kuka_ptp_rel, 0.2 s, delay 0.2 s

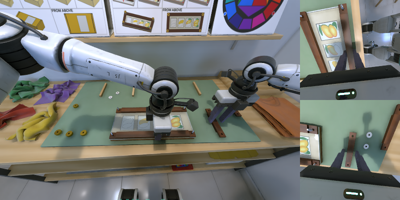R joints 100 66 -101 112 -87 86 45, 416 -314 39, 0 0 -100, 3 -100 0, 43. L joints 107 7 -104 106 -77 74 7, 343 -31 44, 0 1 -100, -100 -2 0, 25. Torso joints 272. Base. Head 0 46. Camera 151 0 442, 70 0 -72, 0 -100 0

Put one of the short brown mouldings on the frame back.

R: PTP_REL {A1 -0.35, A2 0.00, A3 -0.16, A4 -0.02, A5 -0.31, A6 -0.39, A7 0.01}
L: GRIP(18.4)
